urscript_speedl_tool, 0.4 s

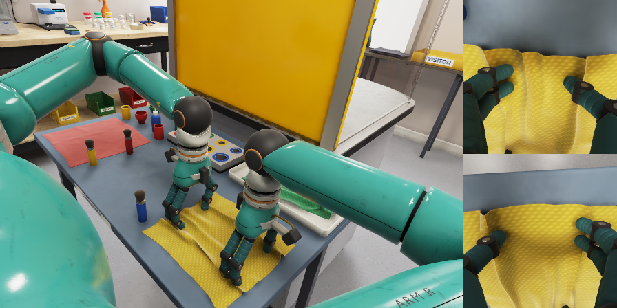R 70 451 380, 0 100 -1, -70 -1 -71, 82, tips 0 -49 146, 12 49 147, -12 50 147. L -57 451 505, 0 100 -1, 70 1 72, 59, tips 0 37 145, 12 -39 147, -12 -39 147. Base. Camera 470, 3 50 86, 100 -7 0

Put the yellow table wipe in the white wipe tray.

speedl(in_tool([0.001, -0.006, -0.031, 0.00, 0.00, 0.00]), a=5) # right
rq_move(128) # right
set_thumb([0.000, 0.036, 0.001]) # right
set_index([0.000, -0.027, 0.000]) # right
set_middle([0.000, -0.031, 0.000]) # right
speedl(in_tool([0.000, 0.005, -0.033, 0.00, 0.00, 0.00]), a=5) # left
rq_move(133) # left
set_thumb([0.000, 0.004, 0.000]) # left
set_index([0.000, 0.001, 0.000]) # left
set_middle([0.000, 0.000, 0.000]) # left
set_base([0.000, 0.000, 0.000])
